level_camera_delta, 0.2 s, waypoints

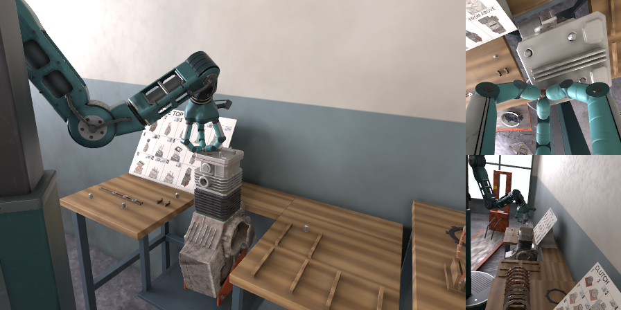R -72 258 795, 5 100 8, 18 7 -98, 10, tips 0 -14 136, 12 7 136, -11 6 136. Base. Camera 485, 1 32 95, 100 -4 0

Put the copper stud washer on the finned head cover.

R500501500499500500497t500500499i499498499m500499500 B500500500
